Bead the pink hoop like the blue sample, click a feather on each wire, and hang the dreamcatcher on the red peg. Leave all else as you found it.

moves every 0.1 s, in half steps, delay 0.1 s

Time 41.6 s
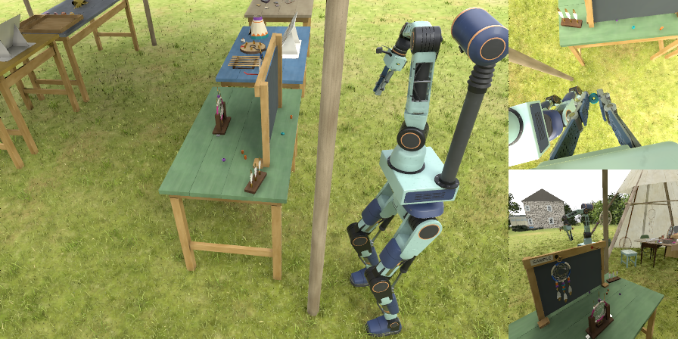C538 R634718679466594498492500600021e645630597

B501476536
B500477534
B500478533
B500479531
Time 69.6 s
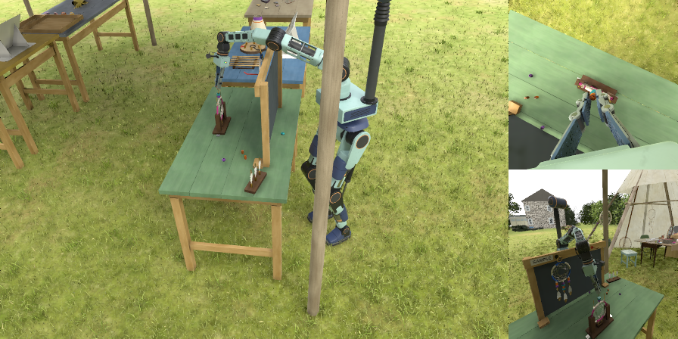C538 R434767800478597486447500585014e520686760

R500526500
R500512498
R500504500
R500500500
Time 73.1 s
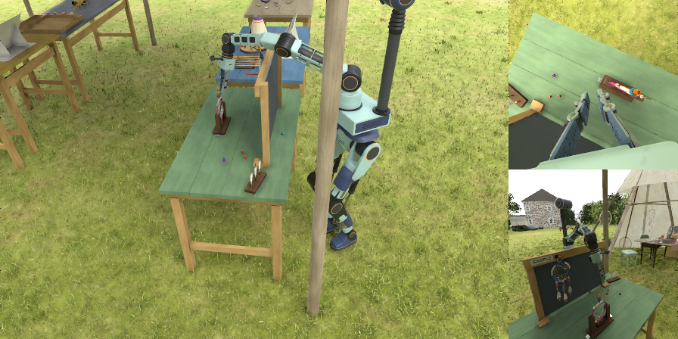C538 R444757770478597486447500585019e532682731

B501518500
B501512500
hold
hold
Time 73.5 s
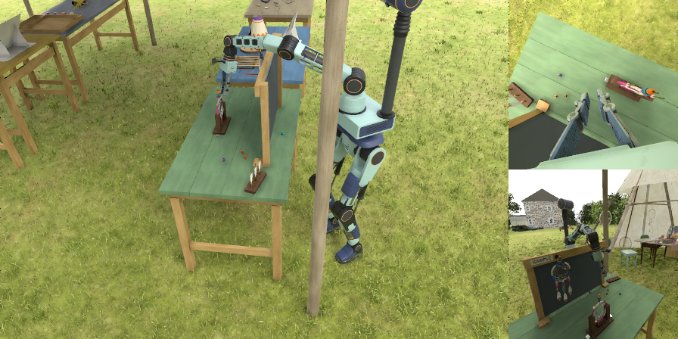C538 R447757762478597486447500585019e534682723

hold
hold
hold
R524472502500502498527
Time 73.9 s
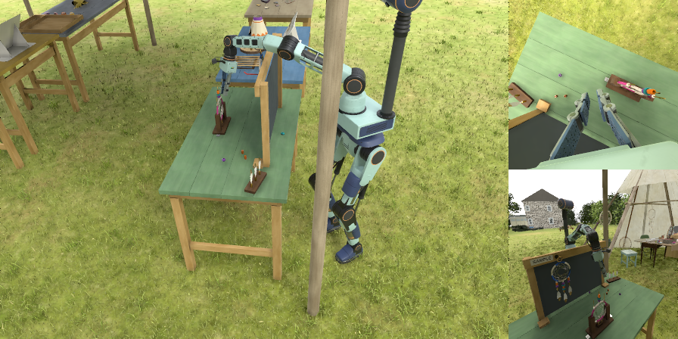C538 R447757762478597486447500585019e534682723

R548444505500506496500
R564422507498506496500
R570420505498506496500
R569418509499508494500
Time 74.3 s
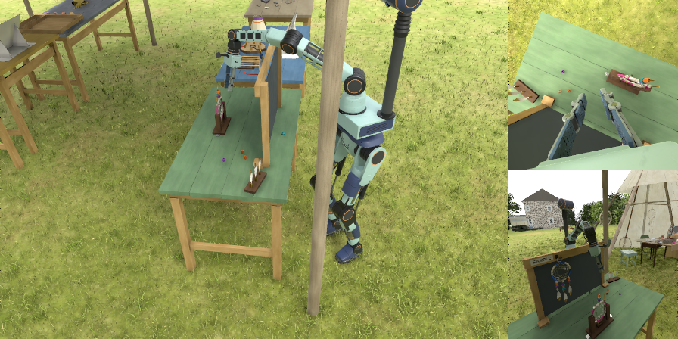C538 R457744764480597487450502587045e542668719

R572414505499508494500
R572416505499508494500
R572418507499508492500
R569418509499506492500
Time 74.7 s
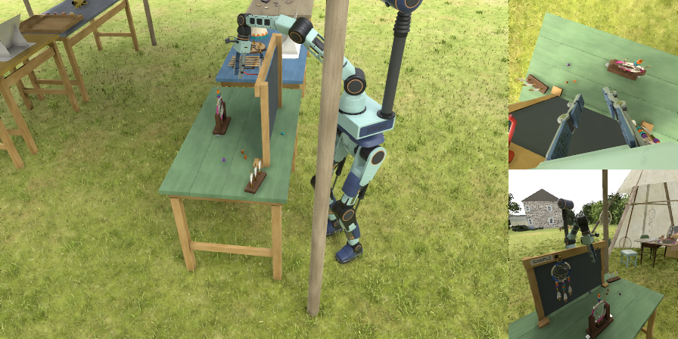C538 R472726765482597487456503590046e552655716

R570418507499506494500
R570418507499508494500
R574418508499508494500
R578430506496508496500
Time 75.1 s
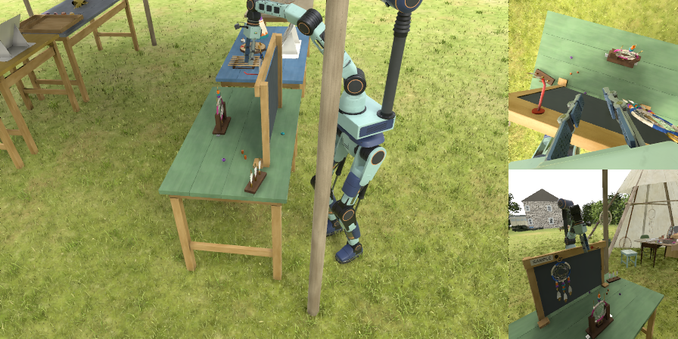C538 R488708767485598488461506592046e561647714

R584446503496510498500
R595468500498512502500
R601488494497514506500
R605500493497514506500
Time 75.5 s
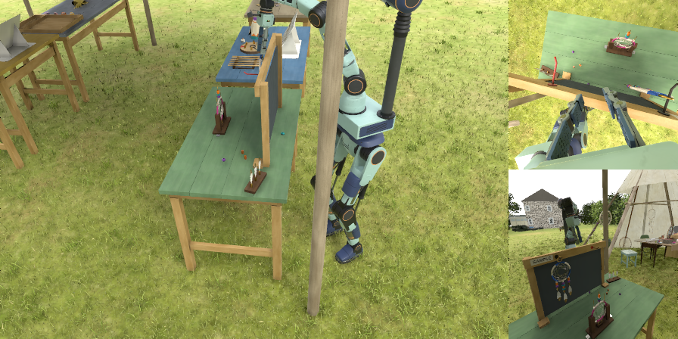C538 R507699768482598487469507595046e579636710

R601508494497514506500
R583532498497514508500
R560556500495512508500
R540582504495510508500
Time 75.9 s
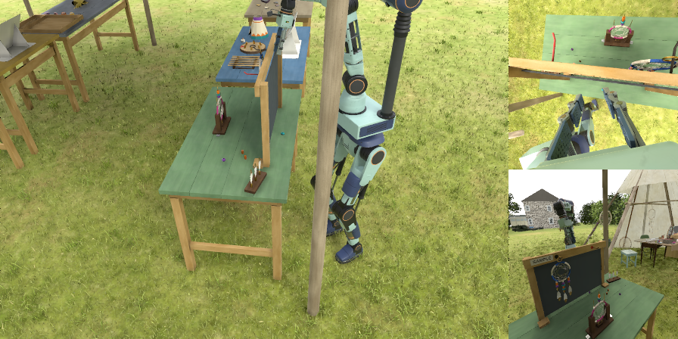C538 R527704767474596487479508597046e600630708

R526600505497510508500
R521604506499512508500
R521604506499512508500
R521606506497510508500
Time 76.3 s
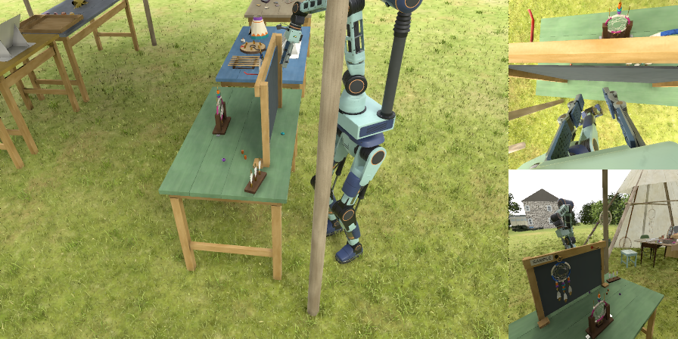C538 R533725768467593486486509599046e600630709

R519606508499512508500
R512606505502512504500
R506606501502512502500e430520517
R500608500504512498500
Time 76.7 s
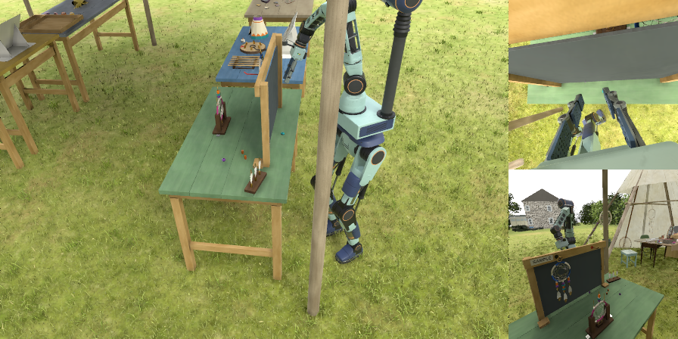C538 R536748769461591488494510599046e587634712

R496606502504512496500
R496608500504514496500
R496608500504514496500
R494606497506512497500
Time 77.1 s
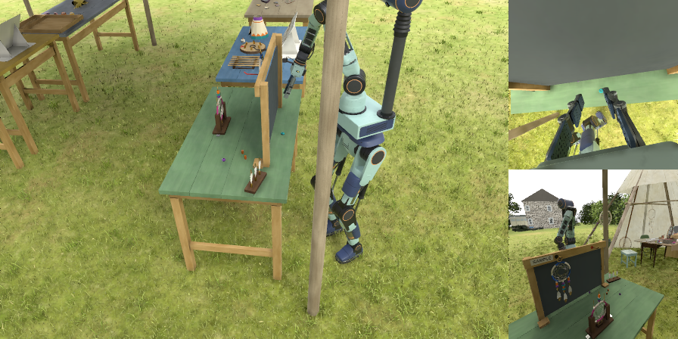C538 R535772770462592494504508600046e571642719

R494608497506512497500
R494606497504512496500
R494608497504512496500e426574535
R492608499504512498500e423584526
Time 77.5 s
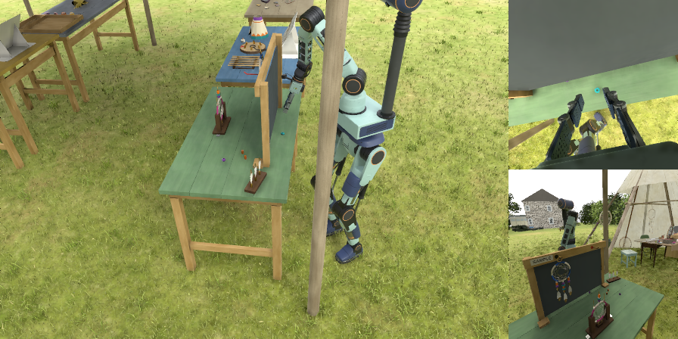C538 R534796769465594500513504599046e555656727

R492606499504512498500
R492590499504512498500
R492570497504508498500
R494540499504504500500
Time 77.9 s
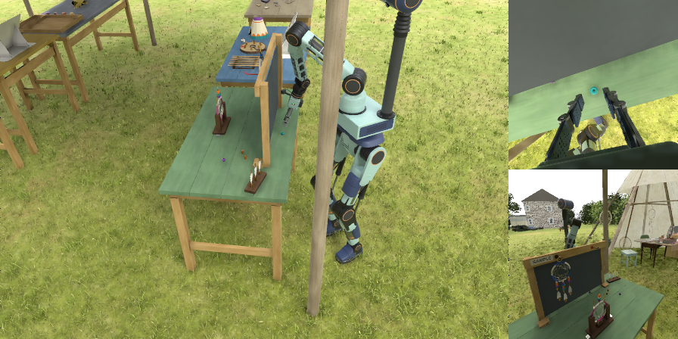C538 R533817769467594506521501598046e542673730

R494516499502502500500
hold
R498500500
hold
